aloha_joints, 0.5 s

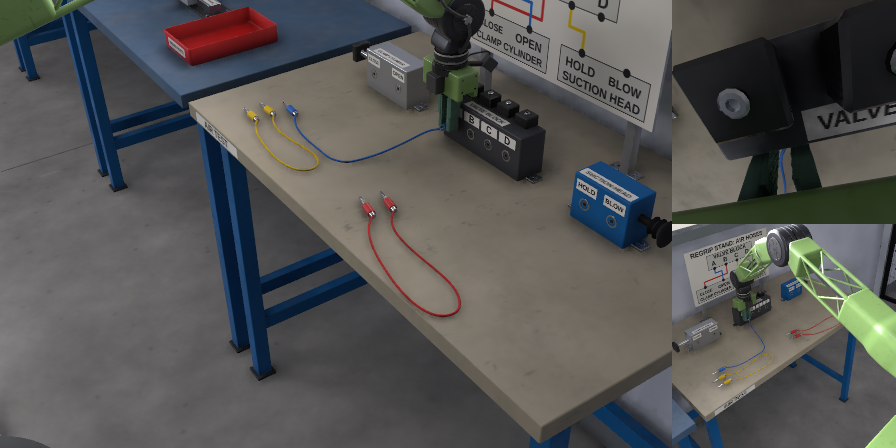R joints 8 69 62 0 49 -8, 1085 -142 33, -1 0 -100, 0 -100 0, 13. Torso joints 795. Base. Camera 179 -1289 853, 40 71 -58, 85 -52 -5
[0.138, 1.200, 1.087, 0.000, 0.864, -0.135, 0.13, 0.795, 0.000, 0.000, 0.000]

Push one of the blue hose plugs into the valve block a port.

[0.138, 1.200, 1.088, 0.002, 0.861, -0.137, 0.25, 0.795, 0.000, 0.000, 0.000]
